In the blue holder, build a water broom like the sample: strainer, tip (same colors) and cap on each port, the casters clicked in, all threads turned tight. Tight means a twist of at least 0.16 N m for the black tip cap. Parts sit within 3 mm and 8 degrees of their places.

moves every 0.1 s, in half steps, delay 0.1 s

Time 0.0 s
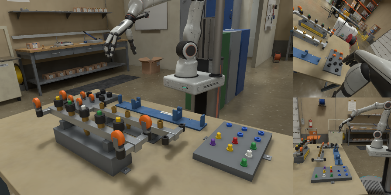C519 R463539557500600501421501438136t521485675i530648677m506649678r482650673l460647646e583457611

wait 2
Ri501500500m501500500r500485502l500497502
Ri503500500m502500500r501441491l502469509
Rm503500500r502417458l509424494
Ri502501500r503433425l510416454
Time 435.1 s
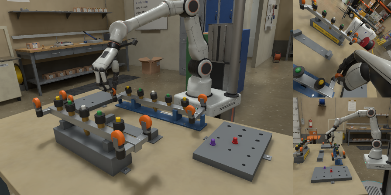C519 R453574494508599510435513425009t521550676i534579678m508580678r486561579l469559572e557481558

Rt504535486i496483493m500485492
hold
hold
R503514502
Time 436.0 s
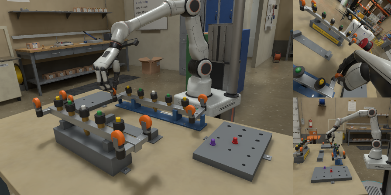C519 R454573495505600506435507425009t521550676i534579678m510581677r486561579l469559572e561480560

R508488510490500508500
R502488504
hold
R500494500
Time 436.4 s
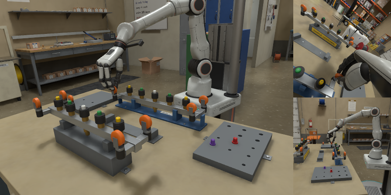C519 R455571496499600498435498424009t521550676i534579678m510581677r486561579l469559572e566479563

hold
hold
R501500503t502518494i498492497m499492496
R501504503t499500500i500499500m500499500
Rt500499500i500501500m500501500
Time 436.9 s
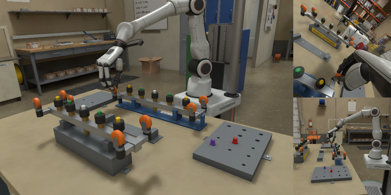C519 R455572496499600498435498424010t521549677i534580678m510581678r486561579l469559572e566479562

R502500501t500499500i500501500m500501500
Rt500499499i500502499m500502499
Rt500498500i500503500m500503500
Rt500492500i500510500m500508500r500500504l501497503
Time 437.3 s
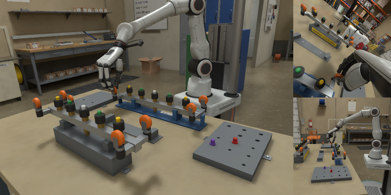C519 R455572496499600498435498424014t521547677i535582678m510583678r486561579l469559572e566479562

Rt500492500i499510500m499509500r500498505l501497505
Rt500495500r500497510l501498508
R502494501l501499506
R502476501r500501505l501499505
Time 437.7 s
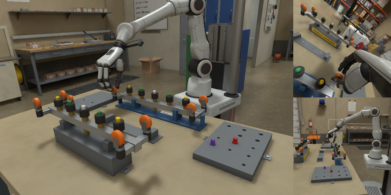C519 R455572496499600498435498424032t521539677i534592678m509593677r486558588l469556579e566479563

R493456503r500500503
R460458509500498500500r500500503l500500503
R425474514r500499502
R401494517498498499500r500499502
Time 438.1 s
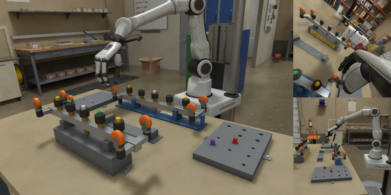C519 R449565497499600498435498424032t521539677i534592678m509593677r486558593l470555584e561480561

R396504518496498502500
R397510520
R399512521498500503500
R397516520
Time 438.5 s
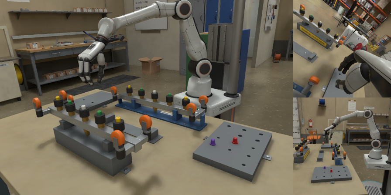C519 R429565500499600497436497423032t521539677i534592678m509593677r486557594l469556585e546484559

R398522518497498505500
R401530517
R409536516498500506500
R431542513498500506500
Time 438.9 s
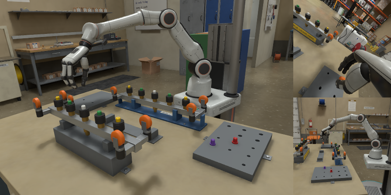C519 R405572504499600496437496422032t521539677i534592678m509593677r486557594l470556585e522499557

R456544508
R481528504
R494506501
hold
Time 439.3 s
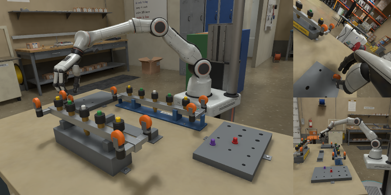C519 R396579506497600496438495422032t521539677i534593678m509593677r486557594l470556585e516505557

hold
hold
hold
R503498499
R503496499
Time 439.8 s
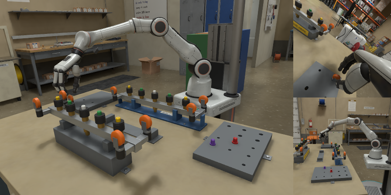C519 R396579506496600495437494422032t521539677i534593678m509593677r486557594l470556585e516504557

R503496499
hold
hold
R501508496
R499518494
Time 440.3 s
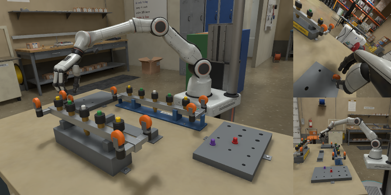C519 R396579505496600495437494422032t521539677i534593678m509593677r486557594l470556585e516504556

R499522494
R501520498
R503516499
R502510501
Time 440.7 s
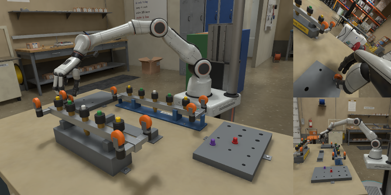C519 R395584504496600495437494422032t521539677i534593678m509593677r486557594l470556585e515506556

hold
R502500501
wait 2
Rt500503500i500498500m500498500
Rt500506500i500496500m500496500
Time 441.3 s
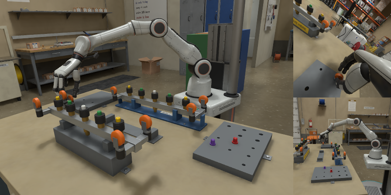C519 R395585505496600495437494422032t521539677i534593678m509593677r486557594l470556585e515506556

hold
Rt500505500i500496500m500496500
Rt500505500i500496500m500496500
Rt500505500i500496500m500496500
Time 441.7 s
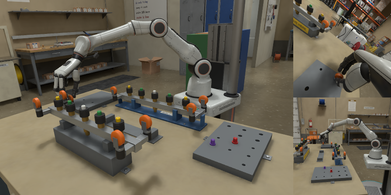C519 R395585505496600495437494422022t521545677i534588678m509589678r486557594l470556585e515506556

Rt500499500i500496500m500496500
Ri500496500m500496500
Ri500495500m500495500
Ri500495500m500495500
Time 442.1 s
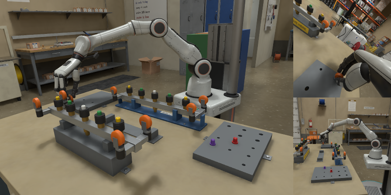C519 R395585505496600495437494422016t521546677i534583678m509583678r486557594l470556585e515506556

Rt501505499i500499500m500500499
Rt501513496i499498498m500498498r500501497l501500497
Rt502520494i498495497m499495497r500500496l501501496
Rt502519495i498492497m499492497r500500496
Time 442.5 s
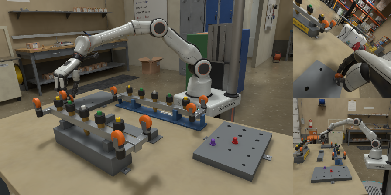C519 R395585504496600495437494422013t521547676i534581678m509582677r486557593l470556584e515506556

R503496499t502516495i498491497m499492496r500500496l501501496
R503484499r500500496
R503472499t502515495r500500496l501501497
R502462501r500501496l500501497
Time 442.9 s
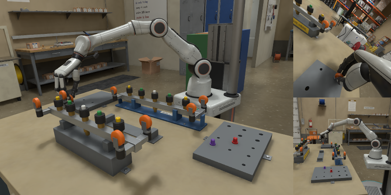C519 R395584505496600496437494422010t521550676i533582678m508582677r486557588l470557579e515505556

R504458501
R522448503r499501496l500501497
R546440507
R570444511r499501497l500501497
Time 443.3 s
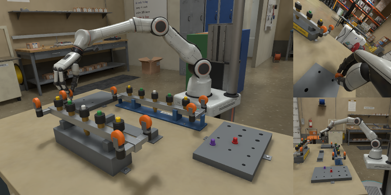C519 R398574505496600495437494422010t521550676i533581678m508581677r486558582l470558574e521500557

R588456514501500498500
R598466513t501515496r500502498
R599474514
R601480515501498496500
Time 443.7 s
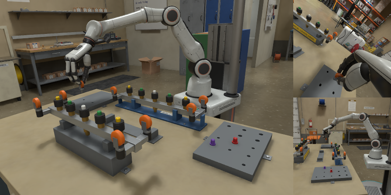C519 R417565508495600495437493423010t521550676i533581678m508581677r486560580l469559572e540487560

R604482515
R601484515
R602488514502498497500
R604490515
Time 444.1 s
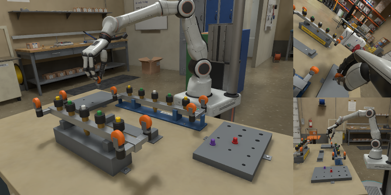C519 R439561511496600495437493422010t521550676i533581678m508581677r486560580l469559572e561479564

R601492515
R601494515502498494500
R598498513
R581504512
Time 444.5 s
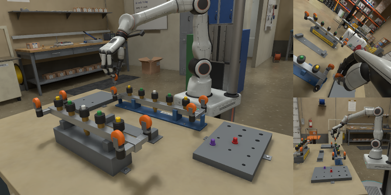C519 R458560514496600495438494422010t521550676i533581678m508581677r486560580l469559572e577477567

R563508511
R533506505
R512502501
R500500500
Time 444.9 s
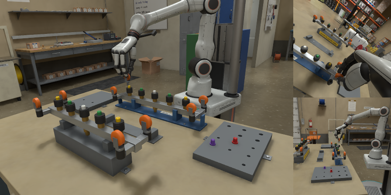C519 R472561516497600496438495422010t521550676i533581678m508581677r486560580l469559572e589478570

hold
hold
hold
Rt500515495m500493497r500501499
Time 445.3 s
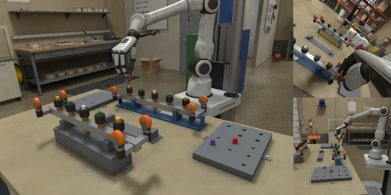C519 R471561516498600496438496422010t521550676i533581678m508581677r486560580l469559572e589478570

R499500502
hold
hold
hold
R503514502502500501500
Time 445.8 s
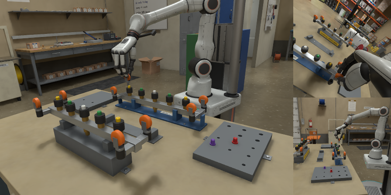C519 R471561516498600496438496422010t520550676i533581678m509581677r486561579l469559572e588478569

R503528502504500501500
R503528499
R500520500
R502518501
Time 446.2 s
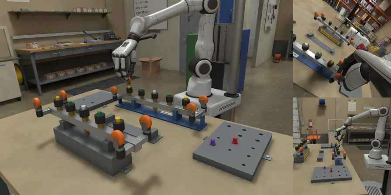C519 R472565517498600498438497421010t520550676i533581678m509581677r486561579l469559572e588478569

R502514501
R500514500
R500516500
R502512501
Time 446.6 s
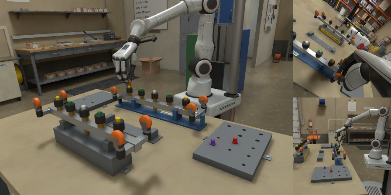C519 R472570517498600498438497421010t520550676i533581678m509581677r486561579l469559572e586478569

hold
hold
hold
R500504500t501519493i499490496m500491496r499501500
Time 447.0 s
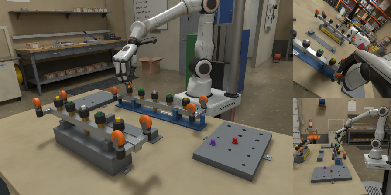C519 R472571517498600498438497421010t520550676i533581678m509581677r486561579l469559572e586478569

R502510501499500502500t502529489i498485494m499486494
R504512505494500505500t503530488i497485494m499485493
R508508510488500511500t503531488i496484494m499484493
R511512512485500512500
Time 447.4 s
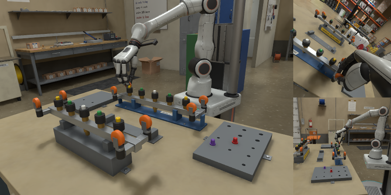C519 R472572517495600495439493421009t520551676i533580677m509581677r485561579l469559572e587478569

R509514511486500510500
R504516508491502506500
R501516503
R500520500500500500500
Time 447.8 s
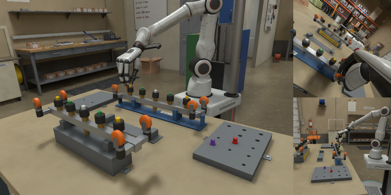C519 R473574518489598486439482423009t520551676i533580677m509581677r485561579l469559572e592478569

R498524499
Rt505532487i498485494
hold
R498522499500500500500
hold
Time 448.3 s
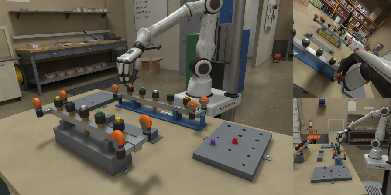C519 R473574518488598486439482423009t520551676i534580677m509581677r485561579l469559572e592478569

hold
R501514498
R501506498502500497500
R496500495507498493500
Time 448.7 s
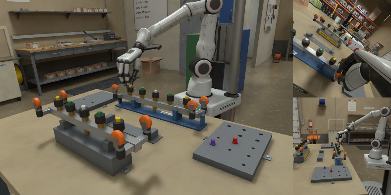C519 R473574518488598486439482423009t520551676i534580677m509581677r485561579l469559572e592478569

R494494491512498489500
R492490487515500488500
R492490490515500488500
R496488495
